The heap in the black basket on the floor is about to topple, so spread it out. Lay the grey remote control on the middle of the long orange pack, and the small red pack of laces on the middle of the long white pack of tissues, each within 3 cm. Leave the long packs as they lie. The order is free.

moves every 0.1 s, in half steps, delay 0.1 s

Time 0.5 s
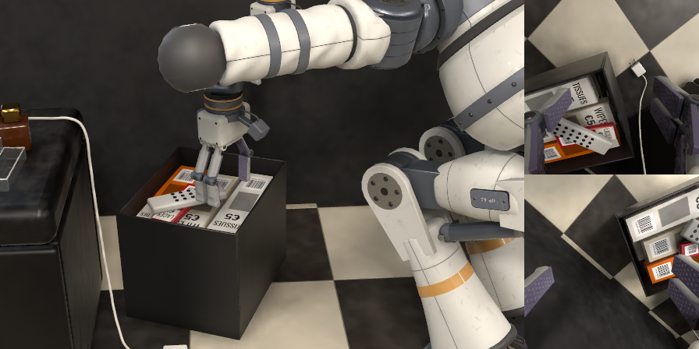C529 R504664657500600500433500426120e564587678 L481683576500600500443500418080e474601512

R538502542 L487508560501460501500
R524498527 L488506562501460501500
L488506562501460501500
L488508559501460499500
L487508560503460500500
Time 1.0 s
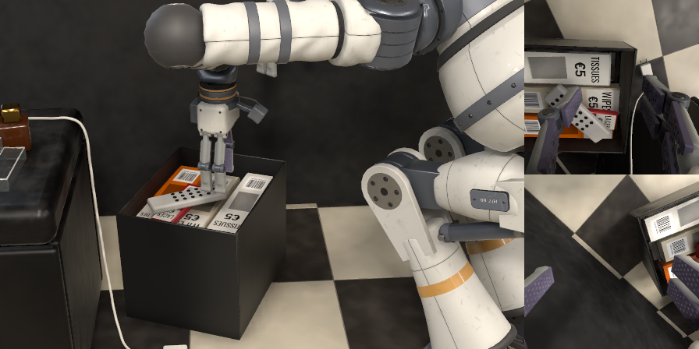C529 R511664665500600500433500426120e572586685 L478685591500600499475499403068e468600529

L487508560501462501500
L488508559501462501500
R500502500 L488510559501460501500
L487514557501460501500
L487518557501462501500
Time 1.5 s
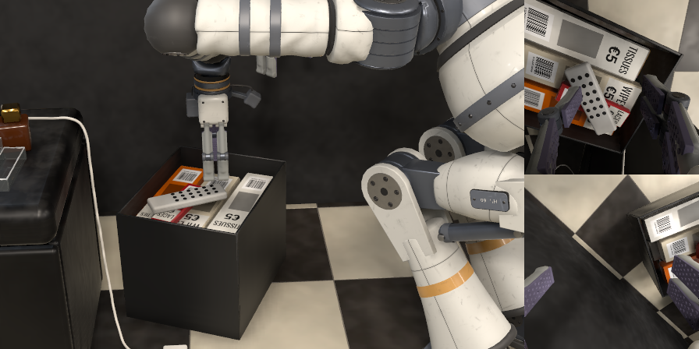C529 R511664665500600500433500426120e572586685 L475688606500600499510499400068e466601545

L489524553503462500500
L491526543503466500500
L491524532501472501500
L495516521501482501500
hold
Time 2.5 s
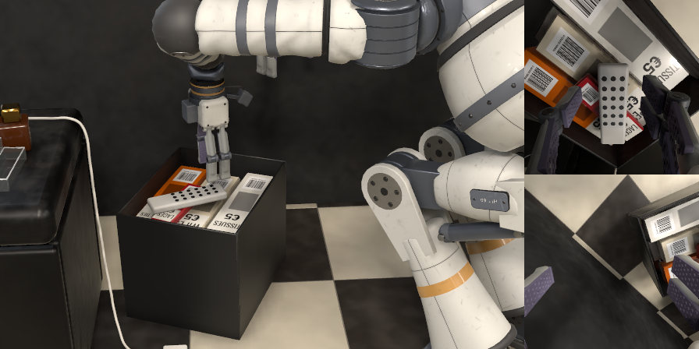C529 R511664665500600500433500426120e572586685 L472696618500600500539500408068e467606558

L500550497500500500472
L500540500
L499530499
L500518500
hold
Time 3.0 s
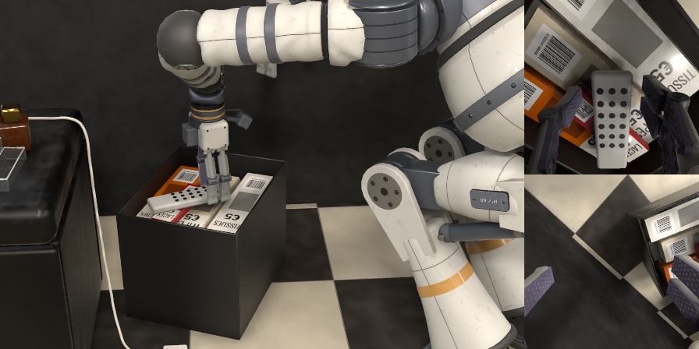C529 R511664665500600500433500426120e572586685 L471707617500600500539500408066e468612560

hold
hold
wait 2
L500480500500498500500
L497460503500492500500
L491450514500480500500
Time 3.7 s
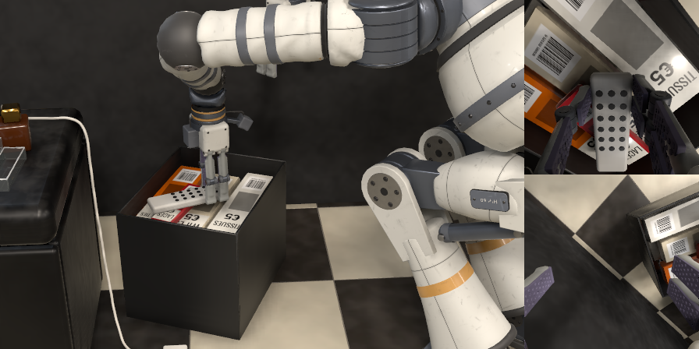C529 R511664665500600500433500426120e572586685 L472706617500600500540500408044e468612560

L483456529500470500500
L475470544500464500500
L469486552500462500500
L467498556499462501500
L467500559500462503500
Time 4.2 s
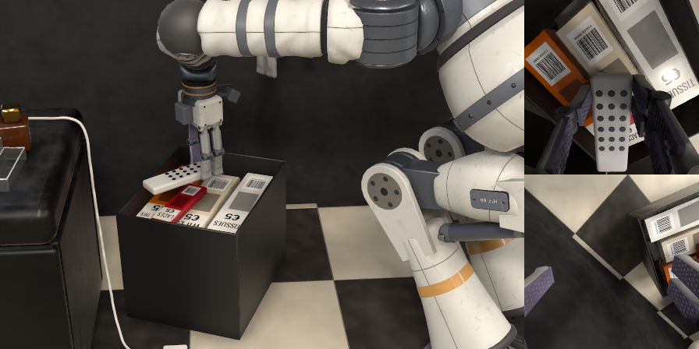C529 R511664665500600500433500426120e572586685 L467697625501600500561499421044e469609565

L467500559501462501500
L467502556501462501500
L469512552501464501500
L474526545501466504500
L483534529501476504500
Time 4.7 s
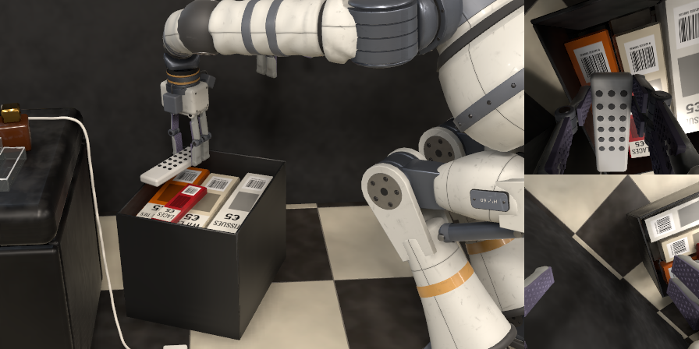C529 R511664665500600500433500426120e572586685 L459698639502600499583498445044e476614580

L491538514500486503500
L496538504
L499536501
L499534499
L500532500501500501500
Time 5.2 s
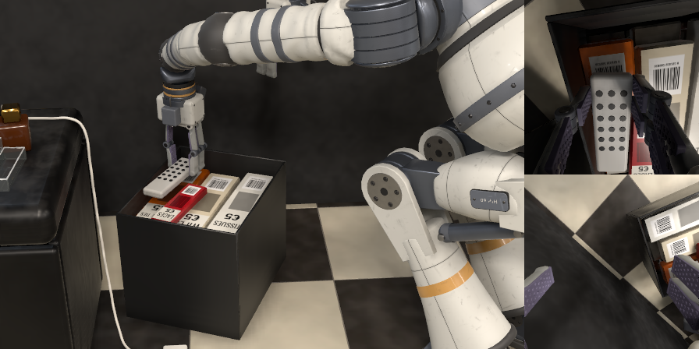C529 R511664665500600500433500426120e572586685 L457707643501600500590499455044e482622587

L500520500
L500508500
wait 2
L500500500500500500510
L500500500500500500506
hold
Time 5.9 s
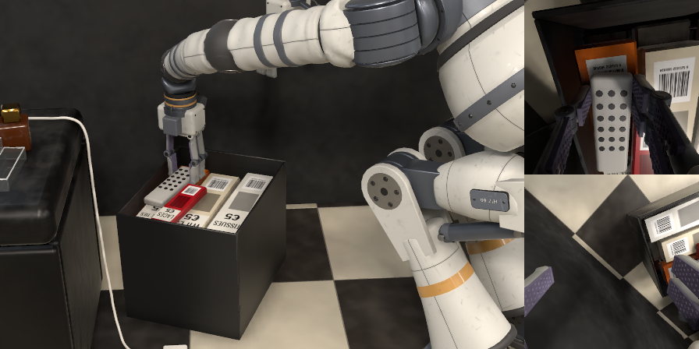C529 R511664665500600500433500426120e572586685 L457711643500600500590500456044e484625588

hold
hold
hold
L500488500
L500464500
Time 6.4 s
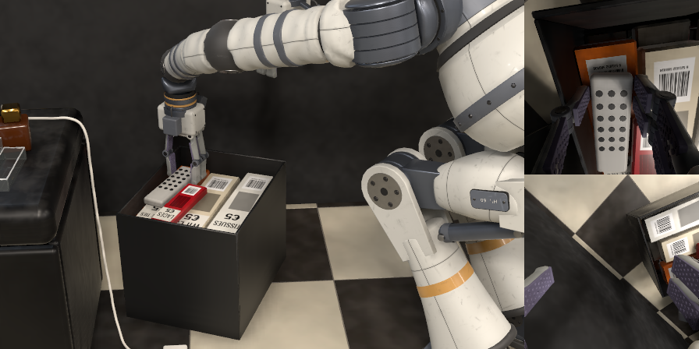C529 R511664665500600500433500426120e572586685 L457711643500600500590500456051e484625588

L497440484500500500518
L494432457500498500500
L490444423
L490470399499498499500
L489492383497496497500
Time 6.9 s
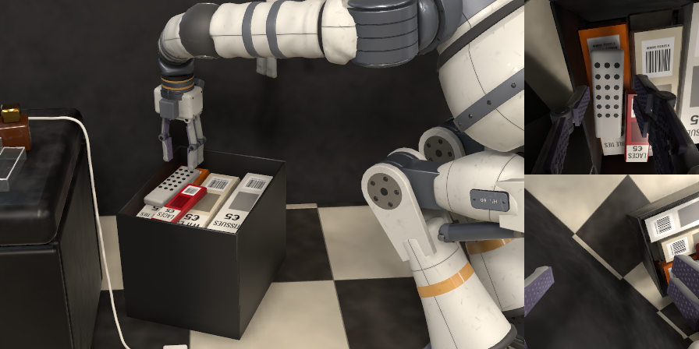C529 R511664665500600500433500426120e572586685 L456699635499600501590501456053e474613576

L488500379
L490500390
L492500413499498499500
L496502442
L496502471
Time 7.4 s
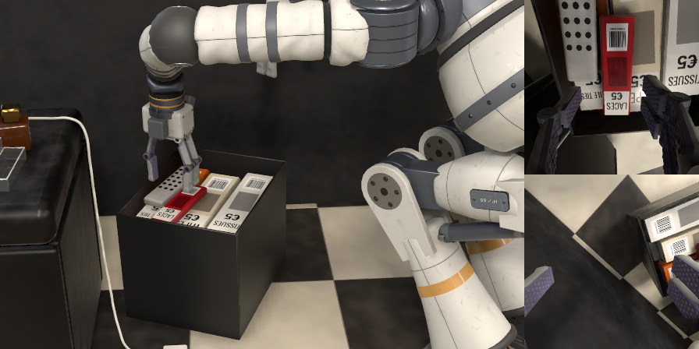C529 R511664665500600500433500426120e572586685 L453697609499600501591501458069e466608551

hold
hold
hold
L501522499
L501544499
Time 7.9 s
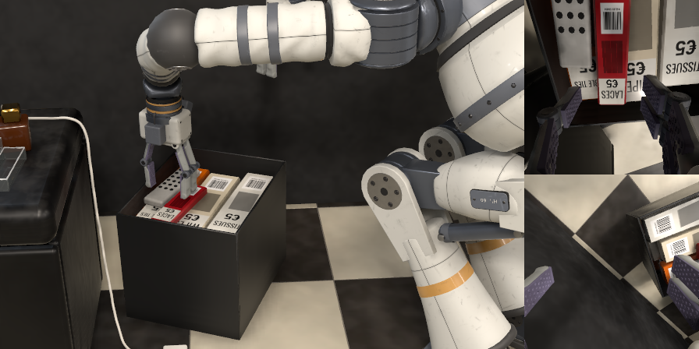C529 R511664665500600500433500426120e572586685 L453698605500600500591500458069e466607548

L500554500
L500548500500500500473
L500540500
L500532500
L500518500
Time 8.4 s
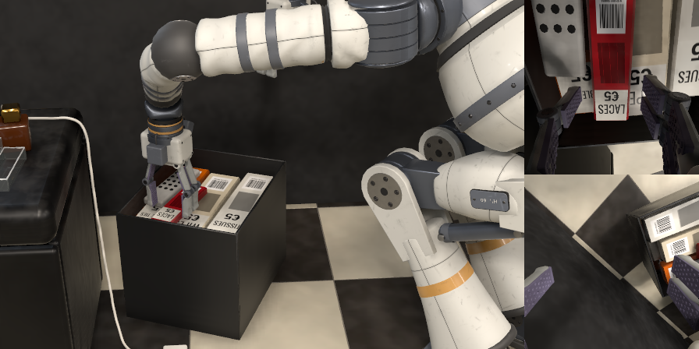C529 R511664665500600500433500426120e572586685 L453709605500600499591499458069e467614551

hold
L500500500
hold
hold
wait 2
L503476500
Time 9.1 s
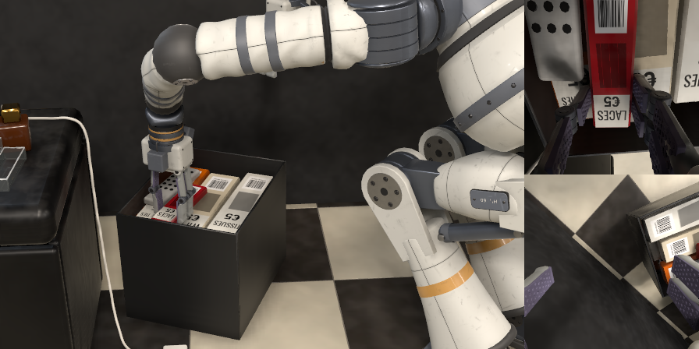C529 R511664665500600500433500426120e572586685 L453711605500600500591500458044e467615552

L511456503
L541454509500496500500
L573468515500494500500
L597482518500492500500
L604496520499492499500
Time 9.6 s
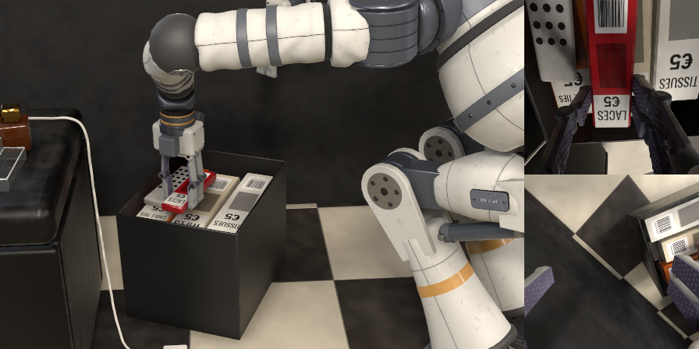C529 R511664665500600500433500426120e572586685 L460703607499600500592501460044e467610550

L600512518500492497500
L585522517500494497500
L556530511
L525532504
L508532500
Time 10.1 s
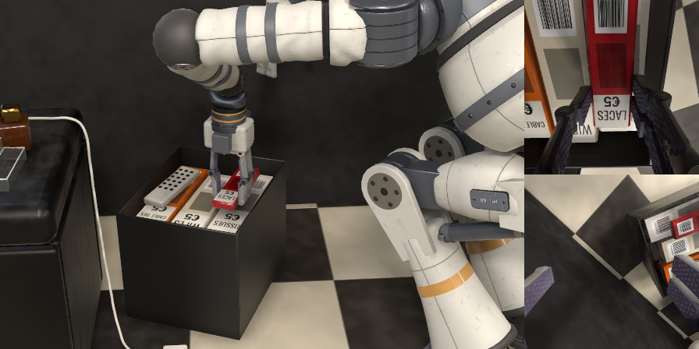C529 R511664665500600500433500426120e572586685 L482706611499600500594501466044e467611557

L500524500
L500514500
hold
hold
hold
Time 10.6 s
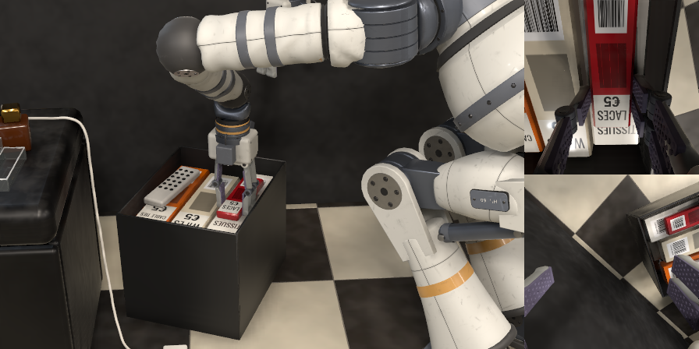C529 R511664665500600500433500426120e572586685 L483711611500600500594500465044e468614559

L500500500500500500510
hold
hold
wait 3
L500488500
L500468500
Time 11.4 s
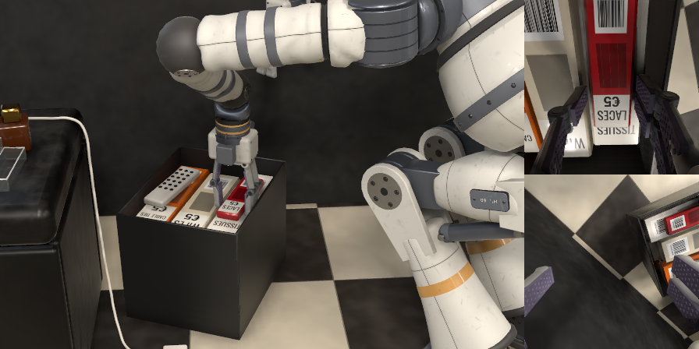C529 R511664665500600500433500426120e572586685 L483711611500600500594500465055e468614559

L499442499
L500422494
L498410483500500500540
L499410466499500499540
L499422457499500499540
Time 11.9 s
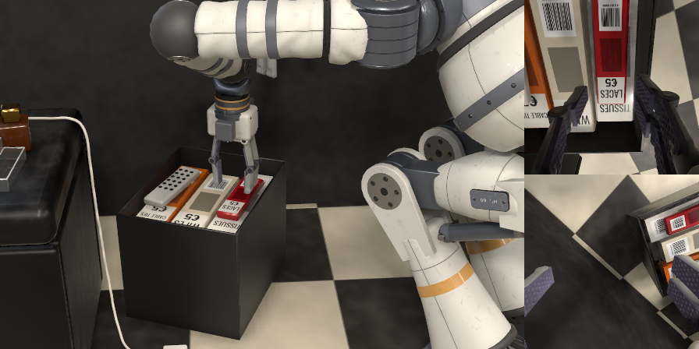C529 R511664665500600500433500426120e572586685 L483696610499600501594501465055e467605553

L499444457499500499540
L499468469497500500540
L500488482497500500537
L500498494
hold
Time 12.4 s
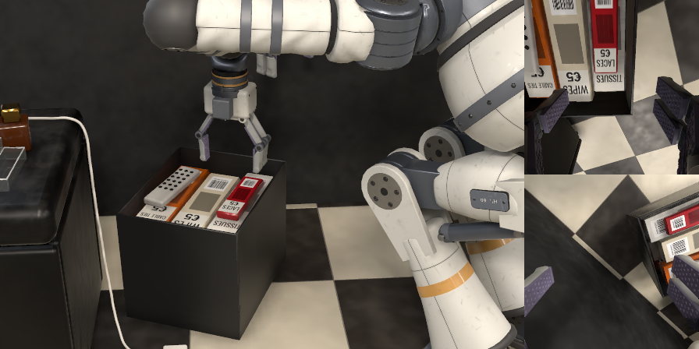C529 R511664665500600500433500426120e572586685 L483684602500600500594500465100e466598542

hold
hold
hold
hold
hold
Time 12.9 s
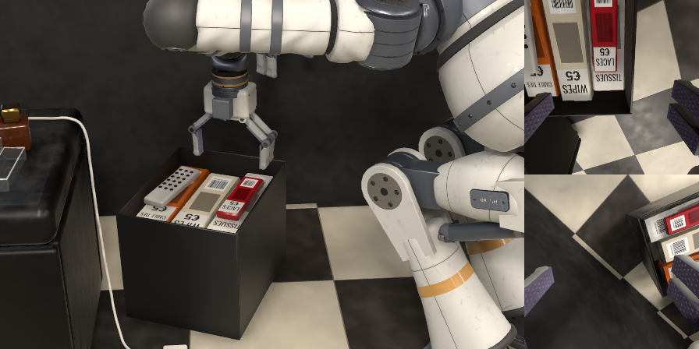C529 R511664665500600500433500426120e572586685 L483684601500600500594500465120e466598542

hold
hold
hold
hold
hold
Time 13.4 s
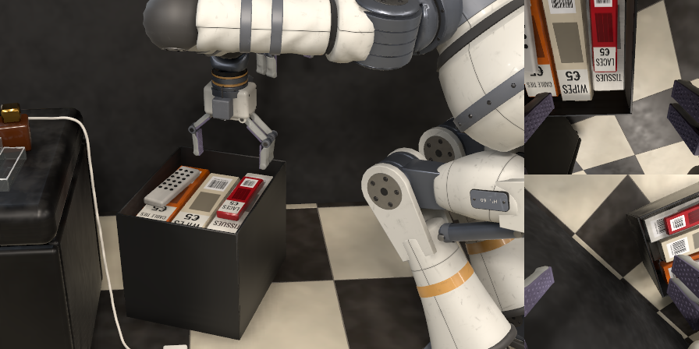C529 R511664665500600500433500426120e572586685 L483684601500600500594500465120e466598542

done
